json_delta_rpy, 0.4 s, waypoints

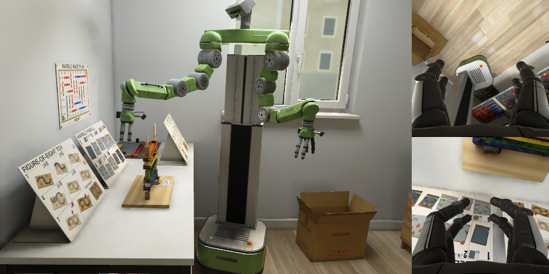R 610 -479 995, 4 -9 -99, 89 46 0, 36, tips 18 -26 147, 18 26 147, -18 26 147, -18 -26 147. L 246 397 921, 0 0 -100, 91 -41 0, 126, tips 18 74 147, 18 -74 147, -18 -74 147, -18 74 147. Base. Camera 1919 273 1350, -94 -25 -22, -26 96 4

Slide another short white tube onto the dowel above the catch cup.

{"right": {"position": {"x": 1.8, "y": 0.4, "z": -0.3}, "thumb": {"thumb_x": 0.0, "thumb_y": -0.1, "thumb_z": 0.0}, "index": {"index_x": 0.0, "index_y": -0.1, "index_z": 0.0}, "middle": {"middle_x": 0.0, "middle_y": 0.5, "middle_z": 0.5}, "ring": {"ring_x": 0.0, "ring_y": -0.1, "ring_z": 0.0}}, "left": {"position": {"x": 1.0, "y": 0.2, "z": -0.4}}, "base": {"forward": -16.5, "left": 3.0, "turn_left": -4.7}}
